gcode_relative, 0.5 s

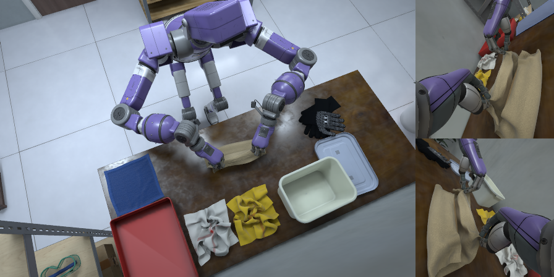R 606 -107 90, 25 0 -97, 68 71 18, 0, tips 16 43 122, 23 58 125, 6 58 124, -11 43 56. L 606 87 90, 25 0 -97, -69 70 -18, 0, tips 17 -43 122, 24 -57 125, 6 -55 124, -10 -43 56. Base. Camera 883 -234 1200, -33 11 -94, 33 94 0

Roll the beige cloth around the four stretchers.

T1 G91 G1 X-37.9 Y-0.7 Z-5.8 A-0.2 B-6.0 C0.2 S0.0
T2 G91 G1 X-37.7 Y0.1 Z-5.6 A0.0 B-5.8 C-0.3 S0.0
